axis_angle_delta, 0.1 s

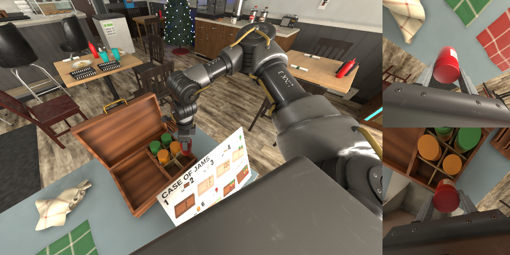R 440 -157 180, 0 0 -100, 89 -47 0, 56. L 393 635 186, 13 15 -98, -75 66 0, 57. Base. Head -26 49. Camera 121 -33 673, 59 -29 -75, -43 -90 0

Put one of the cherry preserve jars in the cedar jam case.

right position: -1.3 1.5 -0.7; rotation: 0.67 0.72 0.15 0.1; gripper: 4.7
left position: 1.7 -4.8 0.1; rotation: -0.10 0.05 -0.99 4.5; gripper: 4.7
